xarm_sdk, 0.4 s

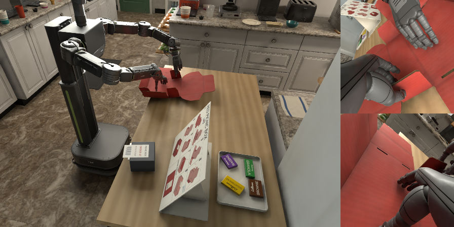R 542 -2 893, 1 2 -100, 21 98 2, 81, tips 13 -9 103, 18 89 104, 4 89 105, -11 90 102, -24 88 86. L 639 127 945, 17 5 -98, -22 97 1, 18, tips 12 -30 104, 20 -80 107, 6 -42 105, -8 -34 52, -17 -32 48. Base. Camera 847 -1320 1757, -13 76 -63, 98 19 3
right.set_servo_cartesian([541.7, -1.7, 893.0, 178.6, 0.1, 168.1])
right.set_gripper_position(850)
right.move_thumb(13.3, -8.6, 103.0)
right.move_index(17.7, 89.0, 104.2)
right.move_middle(3.7, 89.5, 104.8)
right.move_ring(-10.7, 89.8, 102.0)
right.move_little(-23.6, 88.0, 85.7)
left.set_servo_cartesian([638.5, 126.9, 944.9, 179.6, 10.2, -167.2])
left.set_gripper_position(190)
left.move_thumb(11.6, -30.2, 103.7)
left.move_index(19.7, -79.6, 107.1)
left.move_middle(6.0, -41.9, 105.3)
left.move_ring(-8.4, -33.8, 52.4)
left.move_little(-17.2, -32.4, 47.7)
base.move(0.0, 0.0, 0.0)

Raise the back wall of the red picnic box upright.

right.set_servo_cartesian([541.0, -2.3, 883.9, 179.9, -0.1, 168.0])
right.move_thumb(13.8, -6.4, 103.6)
right.move_index(17.7, 88.9, 104.3)
right.move_middle(2.3, 90.5, 105.8)
right.move_ring(-10.7, 89.7, 102.1)
right.move_little(-23.4, 88.2, 85.6)
left.set_servo_cartesian([602.7, 119.0, 953.1, 179.7, 19.9, -164.8])
left.set_gripper_position(22)
left.move_thumb(15.3, -41.2, 99.6)
left.move_index(19.8, -79.2, 107.3)
left.move_middle(4.7, -32.8, 100.5)
left.move_ring(-8.4, -33.7, 49.6)
left.move_little(-17.2, -32.4, 45.7)
base.move(-0.1, 0.0, 0.0)
